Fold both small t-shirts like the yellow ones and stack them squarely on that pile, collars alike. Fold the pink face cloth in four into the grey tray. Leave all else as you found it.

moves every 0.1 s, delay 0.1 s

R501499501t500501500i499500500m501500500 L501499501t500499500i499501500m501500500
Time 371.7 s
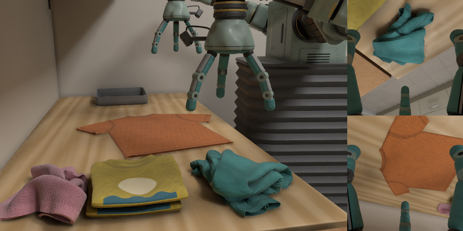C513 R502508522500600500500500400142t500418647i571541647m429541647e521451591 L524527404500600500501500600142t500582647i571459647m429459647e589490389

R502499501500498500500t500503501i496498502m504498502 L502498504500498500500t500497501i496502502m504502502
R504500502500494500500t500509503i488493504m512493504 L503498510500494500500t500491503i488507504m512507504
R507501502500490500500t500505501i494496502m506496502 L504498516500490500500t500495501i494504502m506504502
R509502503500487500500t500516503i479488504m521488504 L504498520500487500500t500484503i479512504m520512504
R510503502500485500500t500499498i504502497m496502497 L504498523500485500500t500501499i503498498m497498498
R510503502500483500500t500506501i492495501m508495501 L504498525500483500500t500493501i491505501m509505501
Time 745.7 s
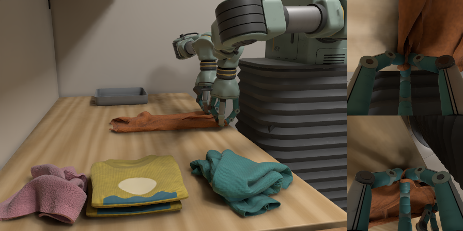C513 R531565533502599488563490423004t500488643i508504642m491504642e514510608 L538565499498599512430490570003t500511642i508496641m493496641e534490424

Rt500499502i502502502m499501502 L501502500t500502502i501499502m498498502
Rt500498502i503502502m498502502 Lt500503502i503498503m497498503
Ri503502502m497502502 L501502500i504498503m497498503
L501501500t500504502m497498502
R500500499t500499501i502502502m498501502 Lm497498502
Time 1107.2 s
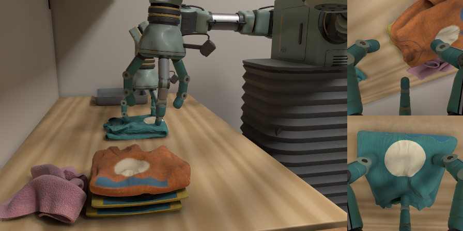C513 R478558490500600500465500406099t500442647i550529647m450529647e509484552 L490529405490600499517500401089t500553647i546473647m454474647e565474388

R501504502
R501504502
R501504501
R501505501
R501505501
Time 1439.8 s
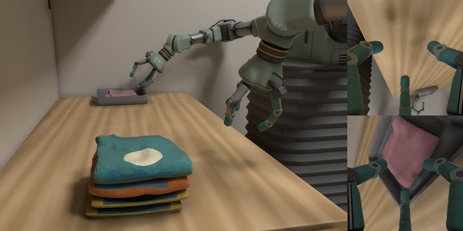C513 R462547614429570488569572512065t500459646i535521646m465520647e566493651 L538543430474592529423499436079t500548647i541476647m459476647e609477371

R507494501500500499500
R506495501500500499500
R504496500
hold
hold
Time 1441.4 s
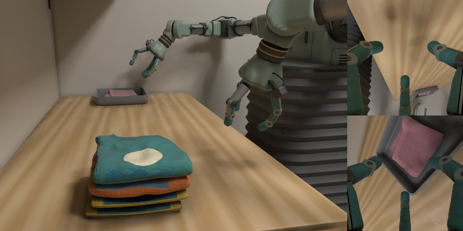C513 R464534611435575488574566512083t500450646i543525646m457525647e565490651 L538543430474592529423499436079t500548647i541476647m459476647e609477371

R501475493501500497500t500495500i505503500m495503500
R501477494501500497500i503502500
R501481495t500495500i504502500m496502500
R501483495500500498500t500497500
R501489497
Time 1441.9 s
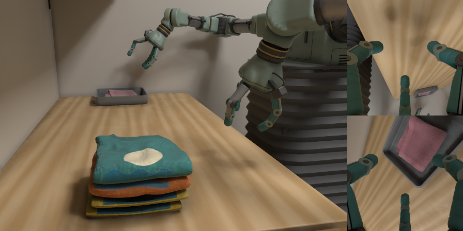C513 R465524608438578489577562513096t500444646i548528647m451528647e562488649 L538543430474592529423499436079t500548647i541476647m459476647e609477371

hold
hold
R501498500
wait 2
R503498497t500498500i502501500m498501500 L501498500t500502500i503499500m497499500
R506498493t500497500i503502500m497502500 L501497500t500504500i504498500m496498500
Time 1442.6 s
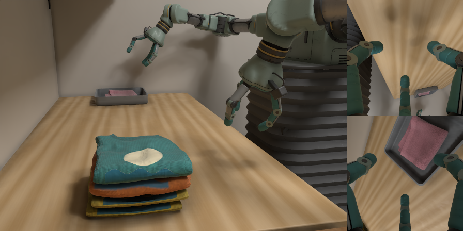C513 R465522607439579489578562513099t500442646i550529647m450529647e561487648 L538543430474592529423499436079t500548647i541476647m459476647e609477371

R508498490t500497500 L501496500t500505500i505498500m496498500
R509498488t500497500i503502500m497502500 L501495500m497498500
R510498487t500496500i503502500m497502500 L501495500t500505500i505497500m495497500
R511497486t500497500 L501494500
R512497484t500496500i504502500m496502500e498496499 L501494500t500507500i506496500m494496500e500499500
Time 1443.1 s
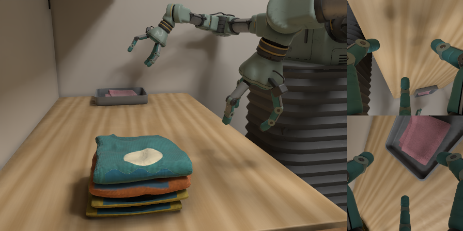C513 R467521603439579489578562513110t500437647i554532647m446531647e561487648 L538542430474592529423499436093t500555647i547473647m453473647e609477371

R513496483i503501500m497502500 L501494500t500504500i503498500m496498500
R514497481t500494500i505503500m495503500 L501494500t500508500i507496500m493496500
R515497480t500497500i503501500m498502500 L501493500t500503500i503498500m497498500
R515497480t500494500i506503500m494503500 L501493500t500509500i508495500m492495500
R515497480t500498500i502501500m498501500 L501493500t500502500i502498500m498499500
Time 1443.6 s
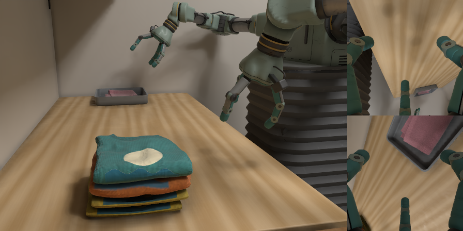C513 R473520595439579489578562513121t500431647i559534647m441534647e560486648 L538539430474592529423499436109t500563647i554469647m446469647e610477371

R514497480t500494500i506504500m494503500 L501493500t500509499i509495499m491495499
R514497481t500498500i502502500m498501500 L501493500t500502499i502499499m498499499
R513497482t500494500i506503500m494503500 L501494500t500510500i509495500m491495500
R512497484t500497500i502501500m498501500 L501494500t500502500i502499500m498499500
R511497486t500495500i504502500m495503500 L501495500t500508500i508496500m492496500
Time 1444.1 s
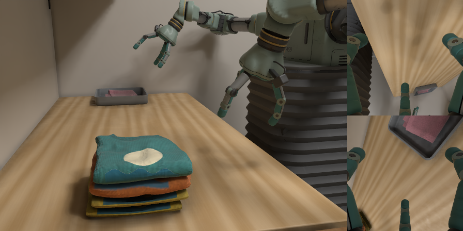C513 R478520587439579489578562513137t500424647i566538647m434538647e558485647 L538537430474592529423499436130t500573647i563463647m437463647e610476371

R510497487m498501500 L501495500t500502500i501499500m499499500
R509498488t500496500i504502500m496502500 L501495500t500508500i506496500m494496500
R508498490
R506498493501500500500i501501500m499501500 L501496501
Li501500500
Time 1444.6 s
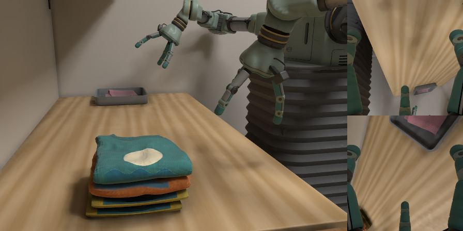C513 R481519582439579489578562513142t500418647i571541647m429541647e556484646 L538535430474592529423499436142t500582647i571459647m430459647e610476371

L501498501
hold
R501499501
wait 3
L501499499
hold
R501499501
hold
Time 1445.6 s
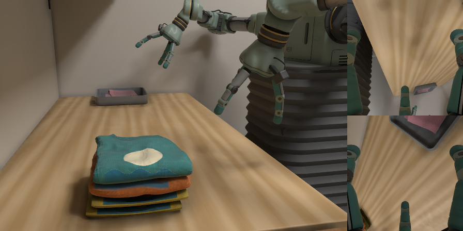C513 R482519581439579490578562513142t500418647i571541647m429541647e555484645 L538535430474592529423499436142t500582647i571459647m429459647e610476371

hold
B496500500
R501499500 B486500500
B471500500
B456500500
B445500500
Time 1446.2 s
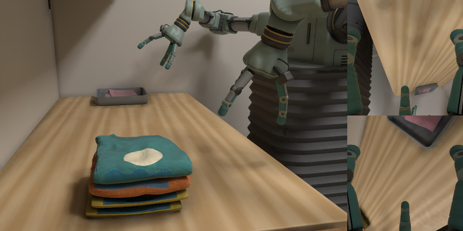C513 R486520582440579490578561513142t500418647i571541647m429541647e561484646 L542536431475592529423499436142t500582647i571459647m429459647e616476372

L505497501 B439500499
B438500499
B443500500
B452500500
B465500500
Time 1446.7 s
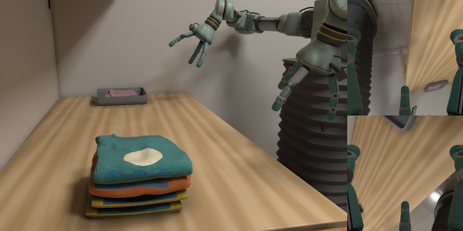C513 R517519588439579490577562513142t500418647i571541647m429541647e590484651 L574535436474592529423498436142t500582647i571459647m429459647e645476377

B480500500
hold
hold
hold
hold
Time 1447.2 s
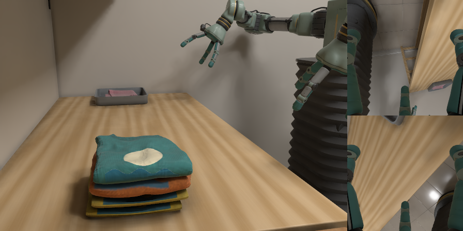C513 R525520589439579490578561513142t500418647i571541647m429541647e599484653 L582536438474592529423499436142t500582647i571459647m429459647e654476379

hold
hold
hold
hold
hold
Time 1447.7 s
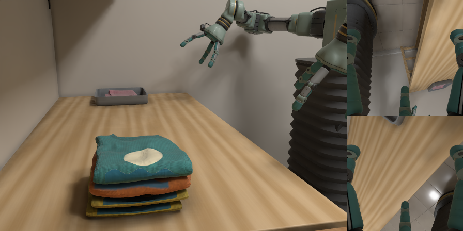C513 R526519589439579490578562513142t500418647i571541647m429541647e600484653 L583535438474592529423499436142t500582647i571459647m429459647e654476379

hold
hold
hold
hold
hold
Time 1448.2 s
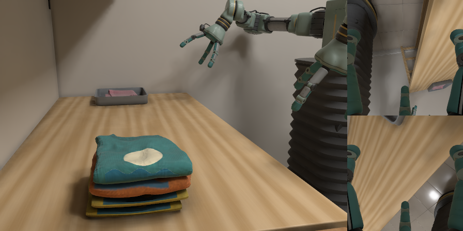C513 R526519589439579490578562513142t500418647i571541647m429541647e600484653 L583535438474592529423499436142t500582647i571459647m429459647e654476379

hold
hold
hold
hold
hold
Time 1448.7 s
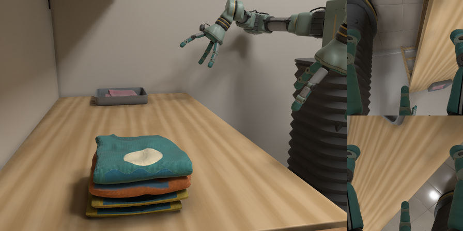C513 R526519589439579490578562513142t500418647i571541647m429541647e600484653 L583535438474592529423499436142t500582647i571459647m429459647e654476379

hold
hold
hold
hold
hold
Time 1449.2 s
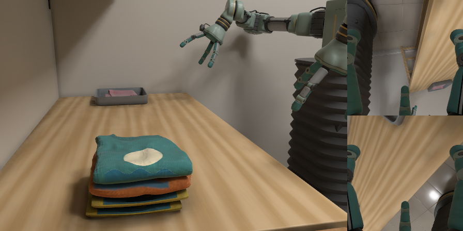C513 R526519589439579490578562513142t500418647i571541647m429541647e600484653 L583535438474592529423499436142t500582647i571459647m429459647e654476379

done
